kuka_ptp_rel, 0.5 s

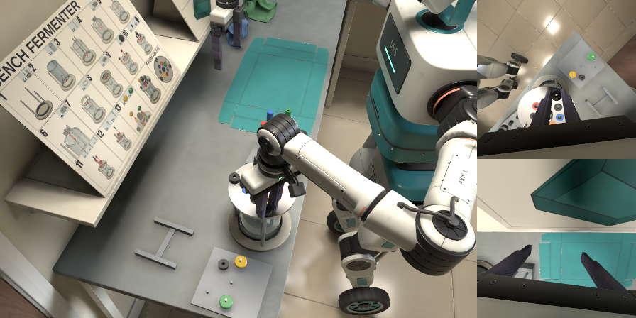R joints 103 37 -97 76 -80 94 -119, 550 -241 232, 0 0 -100, -39 -92 -1, 128. L joints 101 63 -95 107 -84 91 -11, 442 304 198, 2 -3 -100, 82 57 0, 24. Torso joints 386. Base. Camera 501 791 973, 1 -63 -77, -100 -2 0

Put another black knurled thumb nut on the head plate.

R: PTP_REL {A1 -0.08, A2 0.15, A3 0.00, A4 -0.10, A5 0.01, A6 -0.06, A7 -0.24}
L: PTP_REL {A1 -0.10, A2 -1.25, A3 0.24, A4 -0.06, A5 0.26, A6 -0.01, A7 0.95}
L: GRIP(11.6)
SET_base({forward -0.2, left 0.2, turn_left 0.05})
